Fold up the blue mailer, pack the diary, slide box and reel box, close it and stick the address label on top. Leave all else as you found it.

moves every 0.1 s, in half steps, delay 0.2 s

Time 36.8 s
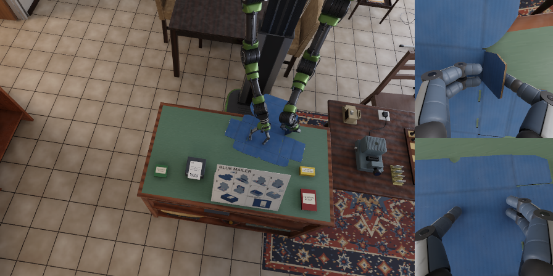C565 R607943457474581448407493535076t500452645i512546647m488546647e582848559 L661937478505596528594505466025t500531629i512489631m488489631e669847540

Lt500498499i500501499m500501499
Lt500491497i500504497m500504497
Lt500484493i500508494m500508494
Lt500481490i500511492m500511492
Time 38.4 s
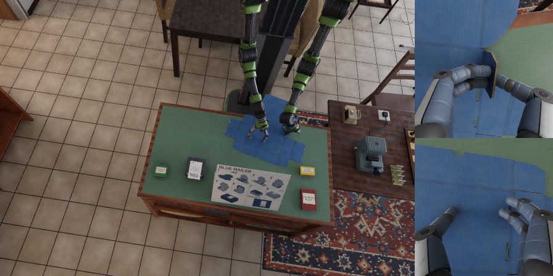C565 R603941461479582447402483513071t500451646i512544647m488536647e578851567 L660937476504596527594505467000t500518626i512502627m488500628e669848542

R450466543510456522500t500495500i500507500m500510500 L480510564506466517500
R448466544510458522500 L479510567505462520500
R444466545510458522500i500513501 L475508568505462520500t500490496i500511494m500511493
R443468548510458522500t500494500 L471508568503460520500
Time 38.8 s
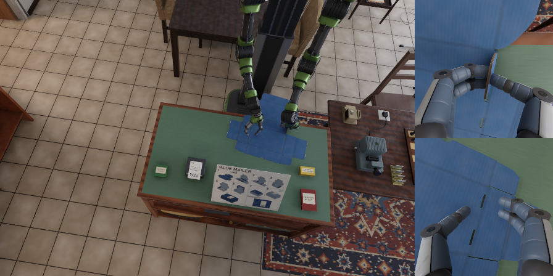C565 R594935468482582446406470485064t500459645i512541646m488540647e574853576 L657937485491595529598514485000t500515623i512502627m488502628e672850548

R441468549509458520500 L467510567503460520500
R441468549509458520500 L462512567500460519500i500513491m500513491
R439468549509458520500 L460512567499460520500
R438470552510458522500 L457512569499460520500
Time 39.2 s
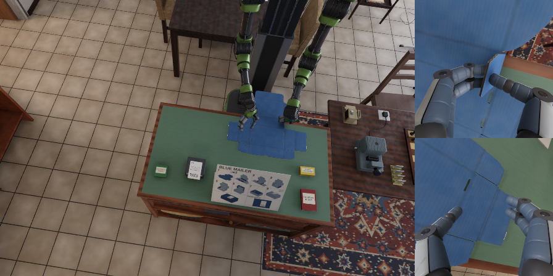C565 R586930476485583446415462464075t500454645i512546647m488545647e573853581 L652937494476594526597523504000t500516624i512501629m488501629e675852554

R437468550508458523500 L454512567499460520500t500490497i500515488m500514488
R438470552510458522500 L450512567498460518500
R437468550510458522500 L445512566497458516500t500491499i500516486m500515487
R436470553510458522500 L442512563497458516500
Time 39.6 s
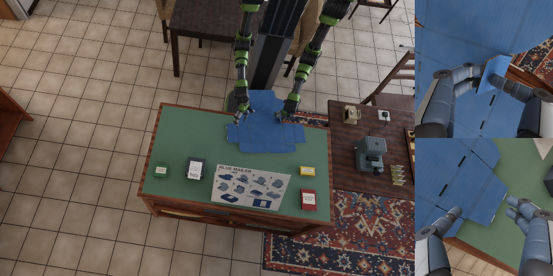C565 R575924484489584447433455442075t500453645i512546647m488545647e572853588 L644937504463591517591532525000t500516623i512500631m488500631e678853565

R435470551510458522500 L438510558496458514500
R437470550510458522500 L437508554496458514500
R437470550508458523500 L435506551498458511500
R437470550508458523500 L436504546499458509500
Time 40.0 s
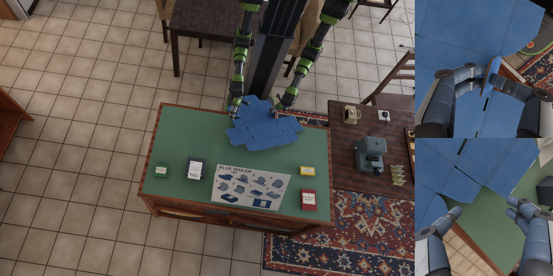C565 R564919493492586450456451425075t500453645i512546647m488545647e572853593 L634938514454589504580539545000t500515624i512502630m488502628e682853575

R440472551510458522500 L433502539499458504500
R439472549510458522500 L434500534501456502500
R441472549510458522500 L434500528501456502500
R443474548510456522500 L433500522503458501500t500492498i500513487
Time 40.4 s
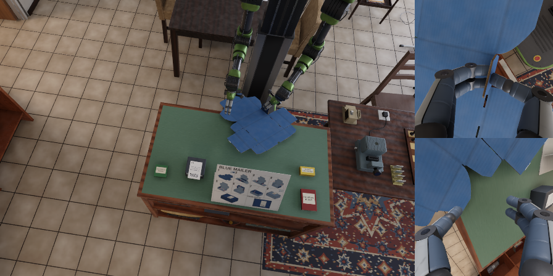C565 R552913503494588452486452413075t500453645i512546647m488545647e574853598 L621939521452587489563543565000t500516625i512503629m488502629e687853579

R444474545508458523500 L433500515504458501500
R448476544508460523500 L433498509504458499500
R453478540507462521500 L434498505506458498500
R459480534509466518500 L434498500508458497500
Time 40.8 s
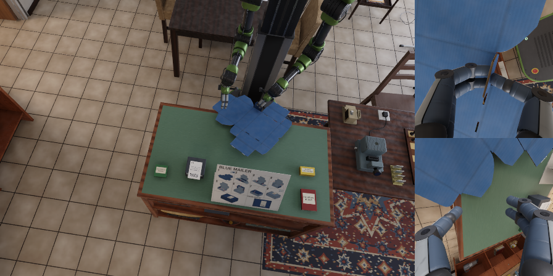C565 R544910510495589455511456411075t500453645i512546647m488545647e575853600 L611939523456587480547542578000t500516625i512503628m488502629e687853577

R464484530508470516500 L437498495510460499500
R469488526505474515500 L439496490510460499500
R476492521504476511500 L441496485512460498500
R483494517503480509500 L445498482512460498500t500492498i500513487m500514487
